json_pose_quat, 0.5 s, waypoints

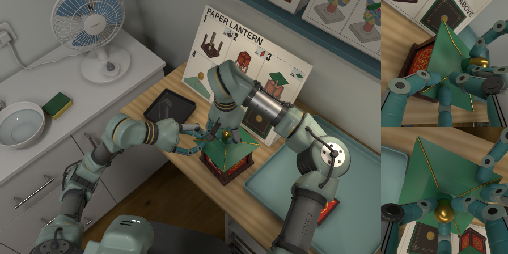R 508 -58 161, 0 0 -100, 70 72 0, 21, tips 0 -19 146, 16 9 146, -16 10 147. L 496 15 137, 39 -76 -52, 23 -46 86, 14, tips 0 15 146, 13 -8 147, -13 -7 147. Base. Camera -32 -168 1033, 52 21 -83, 26 -96 -8
{"right": {"position": [0.508, -0.058, 0.161], "rotation": [0.001, 0.375, 0.927, 0.000], "gripper": 0.021, "thumb": [0.000, -0.019, 0.146], "index": [0.016, 0.009, 0.146], "middle": [-0.016, 0.010, 0.147]}, "left": {"position": [0.496, 0.015, 0.137], "rotation": [0.477, 0.847, 0.202, 0.119], "gripper": 0.014, "thumb": [0.000, 0.015, 0.146], "index": [0.013, -0.008, 0.147], "middle": [-0.013, -0.007, 0.147]}, "base": [0.000, 0.000, 0.000]}

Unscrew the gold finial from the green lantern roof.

{"right": {"position": [0.508, -0.057, 0.161], "rotation": [0.001, 0.275, 0.961, 0.000], "gripper": 0.006, "thumb": [0.000, -0.007, 0.140], "index": [0.000, 0.000, 0.137], "middle": [0.002, 0.000, 0.137]}, "left": {"position": [0.496, 0.013, 0.132], "rotation": [0.473, 0.849, 0.203, 0.117], "gripper": 0.025, "index": [0.013, -0.011, 0.148], "middle": [-0.017, -0.023, 0.150]}}
